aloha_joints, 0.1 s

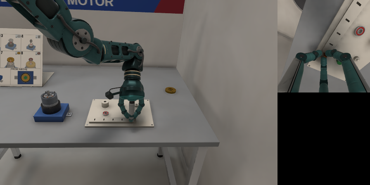R joints 8 31 44 -26 -107 -42, 467 -104 38, -1 0 -100, 84 54 0, 12, tips 0 -14 153, 12 7 152, -12 7 152. Torso joints 826. Base. Camera -48 -414 485, 76 42 -49, 50 -86 4
[0.146, 0.546, 0.775, -0.456, -1.859, -0.730, 0.08, 0.000, -0.014, 0.153, 0.012, 0.007, 0.152, -0.012, 0.007, 0.152, 0.826, 0.000, 0.000, 0.000]

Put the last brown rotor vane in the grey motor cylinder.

[0.146, 0.546, 0.776, -0.456, -1.859, -0.730, 0.07, 0.000, -0.011, 0.153, 0.010, 0.006, 0.152, -0.011, 0.006, 0.152, 0.826, 0.000, 0.000, 0.000]
